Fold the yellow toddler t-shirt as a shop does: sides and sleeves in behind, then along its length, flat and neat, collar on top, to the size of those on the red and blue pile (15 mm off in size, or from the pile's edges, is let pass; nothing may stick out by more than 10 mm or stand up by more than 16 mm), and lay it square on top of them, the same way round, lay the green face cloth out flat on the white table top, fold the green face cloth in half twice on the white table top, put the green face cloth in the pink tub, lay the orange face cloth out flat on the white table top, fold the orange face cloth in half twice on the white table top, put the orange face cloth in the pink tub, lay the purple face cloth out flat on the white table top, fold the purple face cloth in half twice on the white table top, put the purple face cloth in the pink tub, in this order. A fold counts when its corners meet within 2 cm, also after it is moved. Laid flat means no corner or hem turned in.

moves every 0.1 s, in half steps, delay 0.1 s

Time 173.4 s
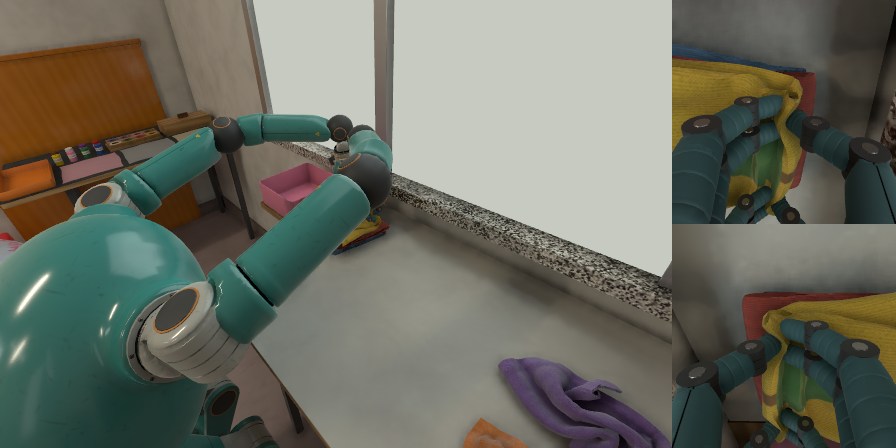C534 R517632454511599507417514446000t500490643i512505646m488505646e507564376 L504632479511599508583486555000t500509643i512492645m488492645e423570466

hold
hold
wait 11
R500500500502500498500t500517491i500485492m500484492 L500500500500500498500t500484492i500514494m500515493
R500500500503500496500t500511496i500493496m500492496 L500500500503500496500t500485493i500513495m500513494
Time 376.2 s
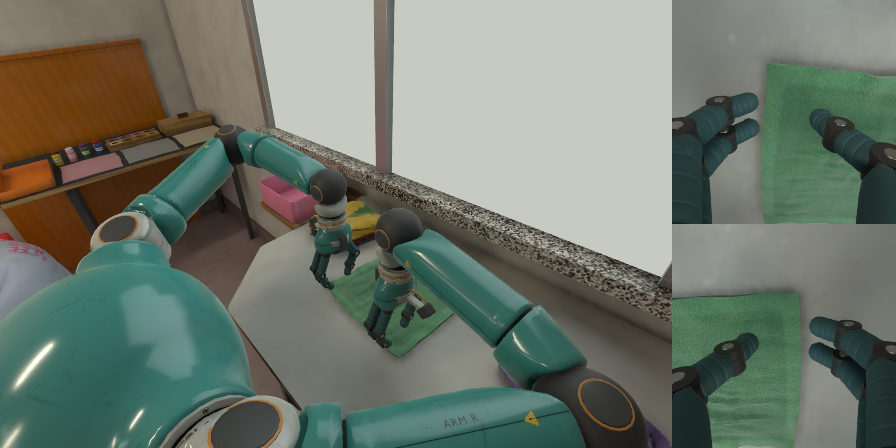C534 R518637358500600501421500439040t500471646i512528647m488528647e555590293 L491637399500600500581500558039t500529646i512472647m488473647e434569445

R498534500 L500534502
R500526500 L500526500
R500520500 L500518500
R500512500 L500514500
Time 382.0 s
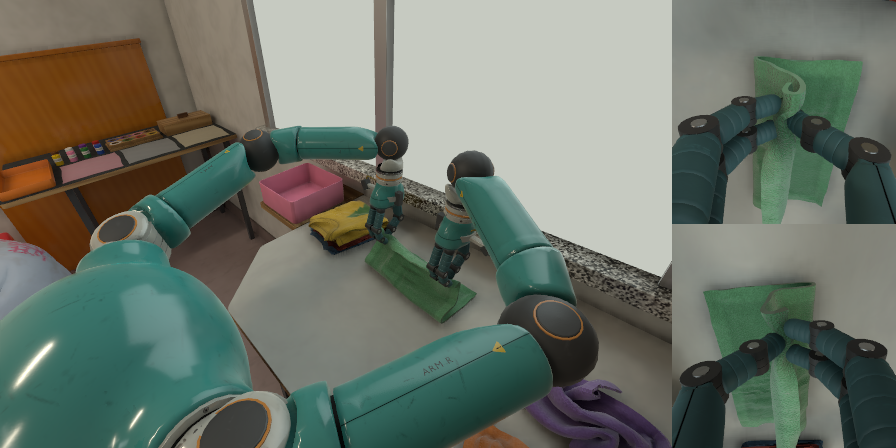C534 R550626381494600496420493441000t500492643i512508645m488508645e551581310 L522626422494600495580508560002t500509643i512490645m488490646e452570433

R525530519 L525530517500498502500
R519532516 L522530514
R516532513500502500500 L516530511
R512530511 L513530509500498500500
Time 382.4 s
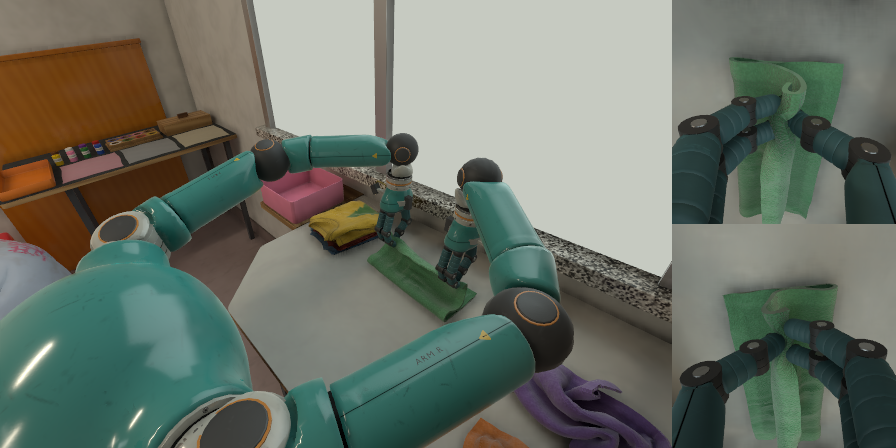C534 R555632386493600495420491441000t500492643i512508645m488508645e549584315 L527633426493600494579509560002t500509643i512490645m488490646e457575429

R509530506 L509530506
R507528504500500502500 L507528505t500496499
R504524503 L504524503500500500500
R502520502 L502522500498500502500
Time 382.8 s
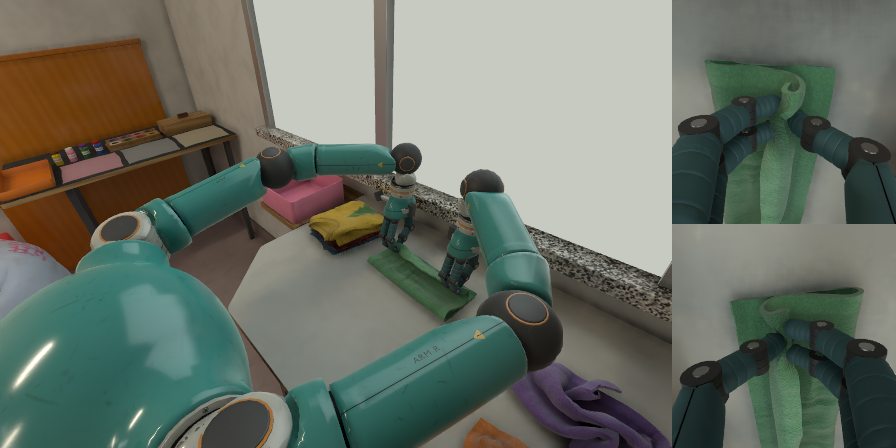C534 R558639387492600494419490442000t500492643i512508645m488508645e548587317 L529639428493600494579509561002t500509643i512490645m488490646e460579428

R500512500500502500500 L500512500t500495498i500505498m500505498
R500504500
R500500500500500500500
Li500506498
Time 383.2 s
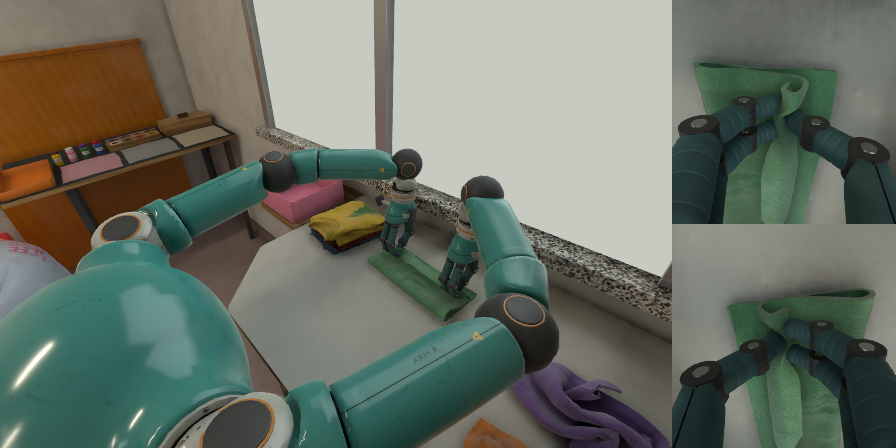C534 R558641387492599494419490442000t500492643i512508645m488508645e548588317 L530642428492599493579511561002t500509643i512490645m488490646e460581427

hold
R496498497 L498498498
R495496497 L495496495
R493498495 L493498495
L495502497
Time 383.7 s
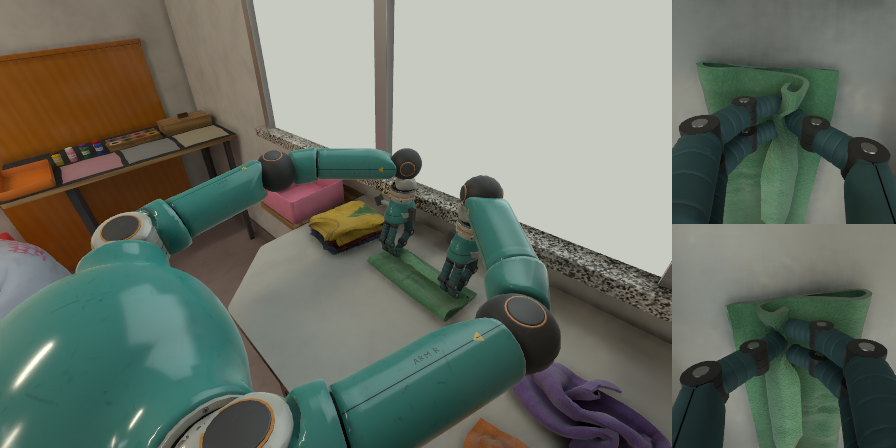C534 R557641387492600494419490442000t500492643i512508645m488508645e548588317 L529641427492599493579511561001t500509643i512490646m488490646e460580428

Rt500502499i500498499m500498499 Lt500498500i500503499m500503499
R502502502t500496501i500503500m500503500 L504502503t500504501i500497500m500498500
R504502503t500491502i500508501m500508501 L505500503t500509502i500493501m500493501
R505500503t500491502m500507501 L505498503m500494501
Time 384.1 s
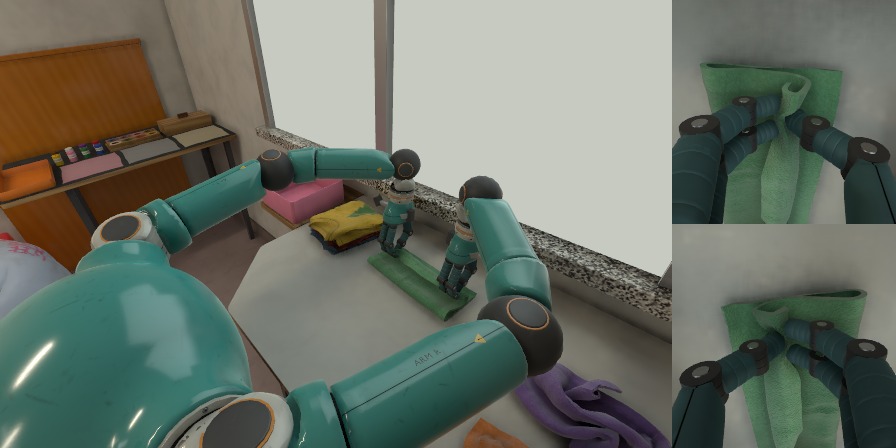C534 R557641387492599494419490442000t500492643i512509645m488509645e548588316 L529642427492599493579510561003t500510644i512490646m488489646e459580428

R505498505t500490501i500509501m500509501 L504498503t500510502i500491501m500491501
R505498505t500495501i500505501m500505501 L504498503t500505501i500495500m500496500
R505498503t500494500i500506500m500506500 L505498503t500506500i500494500m500494500
R505498503i500504500 L505498503t500503500i500497500m500497500
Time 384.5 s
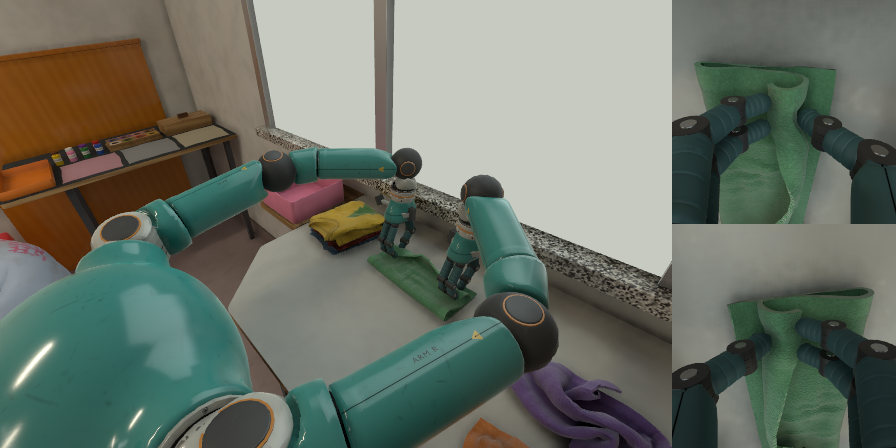C534 R558641388492599494419490442020t500481645i512518646m488518647e548588318 L530641428492599493579511561022t500520646i512481647m488481647e460580427

R505498503t500494500i500506500m500506500 L505500505t500505500i500495500m500494500
R505498503t500496500i500504500m500504500 L505500505m500496500
R505500503t500494500i500506500m500506500 L504498503t500506500i500494500m500494500
R505500503t500496500i500504500m500504500 L504498503t500503500i500497500m500497500
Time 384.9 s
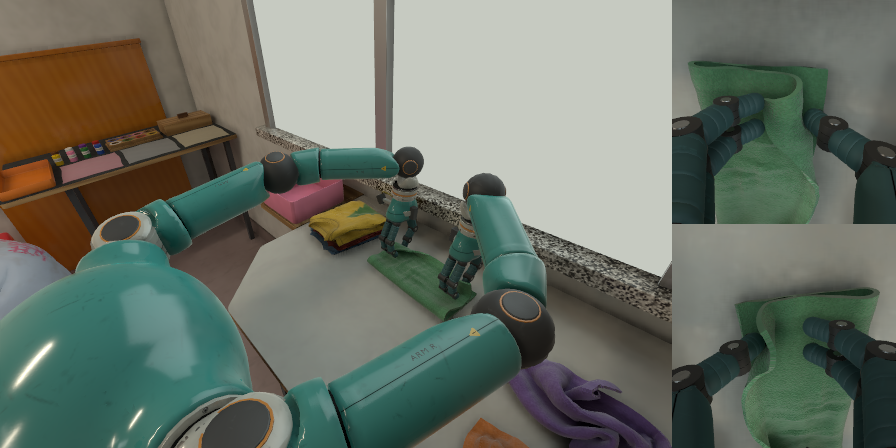C534 R559641388492599494419490442031t500475645i512523646m488523647e547588319 L531641429492599493579511561031t500525646i512476647m488476647e462581426

R503498505t500495500i500506500m500506500 L505498503t500505500i500494500m500495500
R503498505m500504500 L505498503i500497500
R505498503t500495500i500506500m500506500 L505498503t500506500i500494500m500494500
R505498503t500496500i500504500m500504500 L505500503
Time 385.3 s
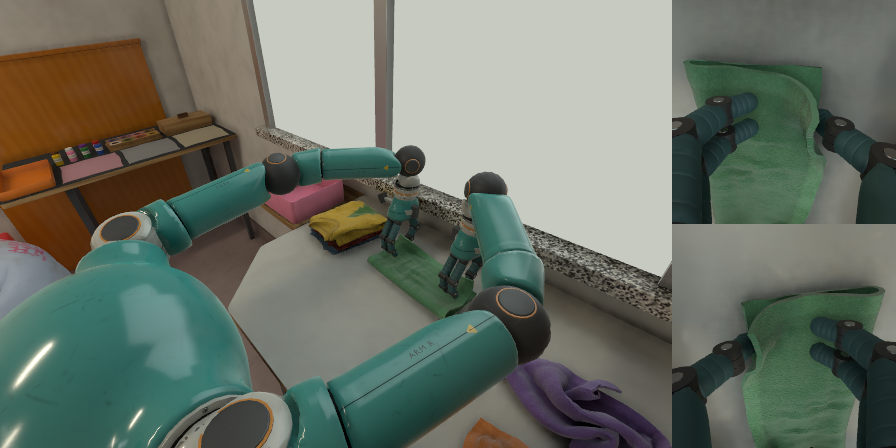C534 R560640389492599494419490442042t500470645i512529646m488529647e547588320 L532641430492599493579511561042t500530646i512471647m488471647e463581425

hold
L500500502
hold
hold
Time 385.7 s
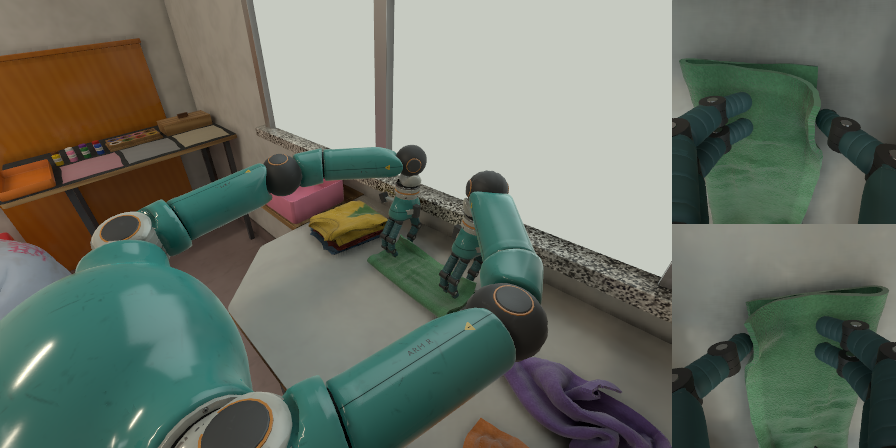C534 R561640390492599494419490442049t500466645i512533646m488533647e546588321 L532641430492599493579511561050t500534646i512467647m488467647e463581424

hold
hold
R511498506t500497500i500503500m500503500 L511498508t500503500i500497500m500497500
R518492514 L518492514
R514478513 L515478509
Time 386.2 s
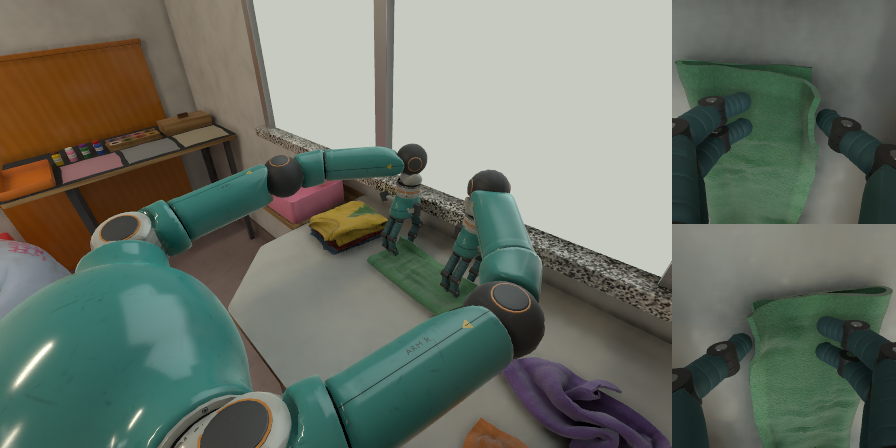C534 R562640391492599494419490442052t500465645i512534646m488534647e546587322 L534640431492599493579511561052t500535646i512466647m488466647e464581422

R505464505 L505464505
R500460500502500498500 L500462502500508498500
R501466496504500499500 L500468498502516498500t500499500i500501500m500501500
R501470494507498497500 L498478500502522498500
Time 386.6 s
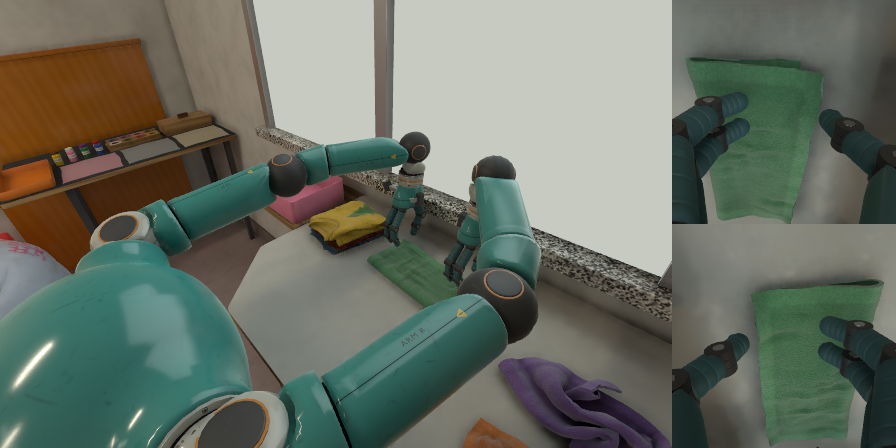C534 R563633392492600495419491442055t500464645i512535646m488535647e544584324 L535633432492600494581510558055t500537646i512464647m488464647e467579418

R500474490509498498500t500501500i500499500m500499500 L494482499501528496500
R499478484511498498500 L492484498501530496500
R500482480509500498500 L490486498501530496500t500499500
R500484478509500498500 L490488498501530496500i500501500m500501500
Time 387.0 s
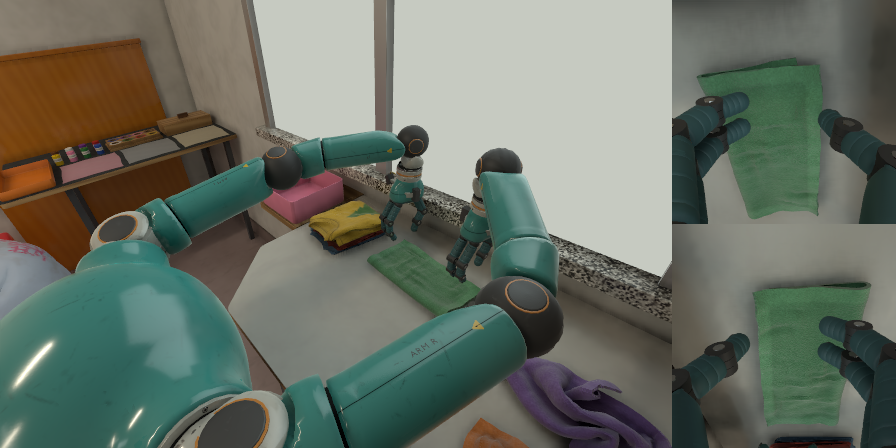C534 R563627389494600502420496440054t500464645i512535646m488535647e548582318 L534629432494600496591507540054t500536646i512465647m488465647e465576421

R500484478509498498500 L488490498501530496500
R501484476509498498500i500499500m500499500e514490452 L488492498501530496500t500496499i500503499m500504499
R501486476511498498500 L488492498501528496500t500499500i500501500m500501500
R501488476509498498500t500504500i500497500m500497500 L488492498501528496500t500496499i500503499m500503499
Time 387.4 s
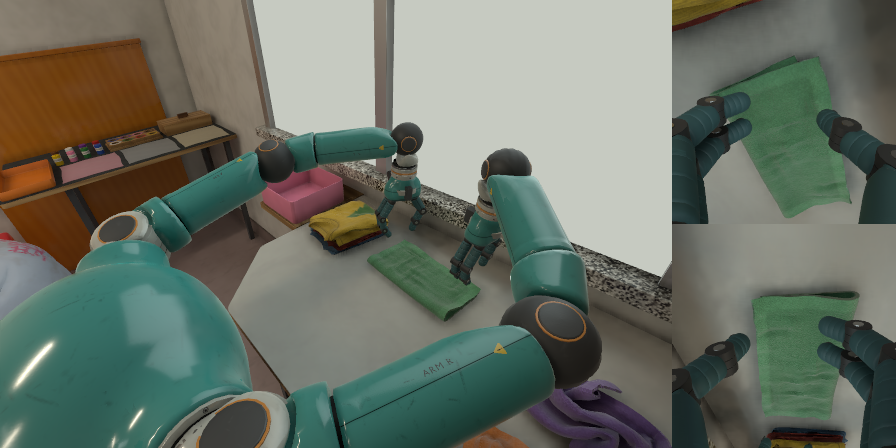C534 R564624384496600508420502440053t500464645i512534646m488534647e551580308 L531627432496600498598504518050t500534645i512467646m488467646e460574426

R501488476508500500500t500501500i500500501m500499500 L490494498501530496500t500499500i500500501m500501500
R500490478508500500500t500504500i500497500m500497500 L492496500501530496500i500501500
R502490480509498498500t500499500i500499500m500500499 L492498500501530496500
R502490482507498497500i500500499m500500499 L494498501501530496500
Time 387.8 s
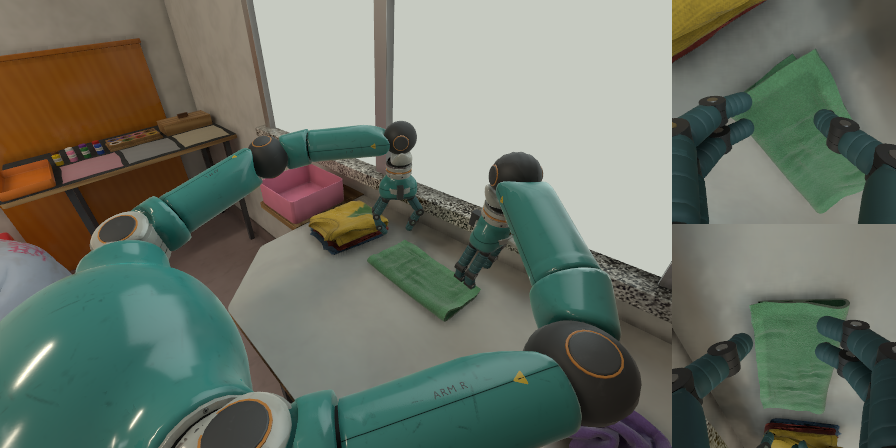C534 R564622379497599515421507439049t500467646i512533647m488533647e553580299 L529626431499600500600501496047t500532645i512467647m488468646e456573430

R502492482504498499500t500499500i500501500m500501500 L494498501500530498500
R503492486504498501500 L496498499500530500500
R503490486 L496500499500532502500
R501490486502498500500 L496500501500532500500i500501500
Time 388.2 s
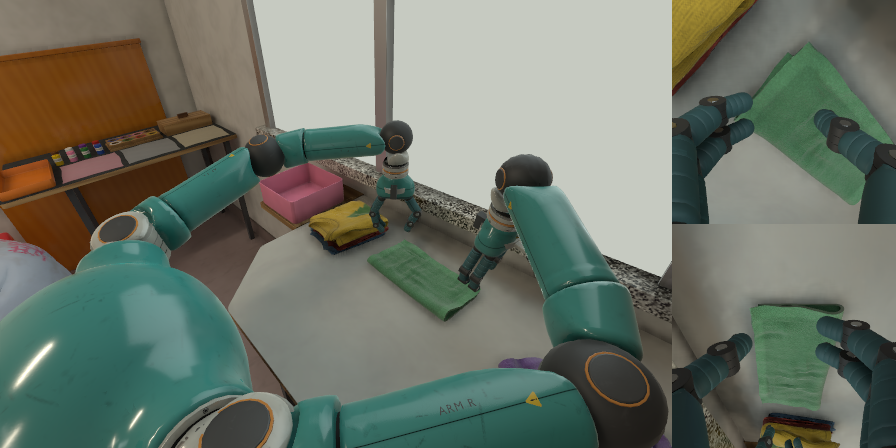C534 R564620376498598519422510438050t500466645i512533647m488533646e554579293 L528625431500600500596500473047t500533645i512468646m488468646e454572432

R501492486504498501500 L496498501500532500500i500501500
R503494486 L496498499500530500500t500496500i500503500m500503500
R503494486502500498500 L496498499500530500500t500500501i500500501m500500501
R503494486504498499500 L496500501500530500500i500501500m500501500
